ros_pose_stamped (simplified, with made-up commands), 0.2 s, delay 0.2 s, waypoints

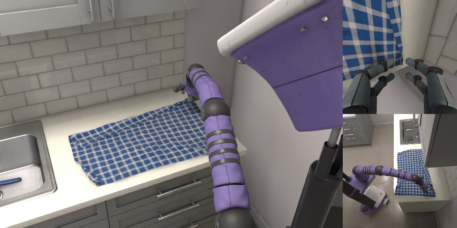R 257 -792 999, 15 -58 -80, 48 -66 58, 24, tips 19 -20 147, 18 20 147, -18 20 147, -18 -20 147. Camera 168 629 1860, 10 -82 -57, -99 -12 0
pose: {position: {x: 0.2572, y: -0.7922, z: 0.9988}, orientation: {x: 0.912, y: 0.259, z: -0.006, w: 0.318}}
gripper: {position: 0.0242}
thumb: {thumb_x: 0.0188, thumb_y: -0.0200, thumb_z: 0.1468}
index: {index_x: 0.0184, index_y: 0.0201, index_z: 0.1471}
middle: {middle_x: -0.0184, middle_y: 0.0202, middle_z: 0.1469}
ring: {ring_x: -0.0184, ring_y: -0.0202, ring_z: 0.1469}

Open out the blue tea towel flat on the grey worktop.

pose: {position: {x: 0.2367, y: -0.7456, z: 1.0134}, orientation: {x: 0.927, y: 0.265, z: -0.010, w: 0.267}}
gripper: {position: 0.0245}
thumb: {thumb_x: 0.0188, thumb_y: -0.0202, thumb_z: 0.1468}
index: {index_x: 0.0184, index_y: 0.0202, index_z: 0.1471}
middle: {middle_x: -0.0184, middle_y: 0.0203, middle_z: 0.1468}
ring: {ring_x: -0.0184, ring_y: -0.0203, ring_z: 0.1469}
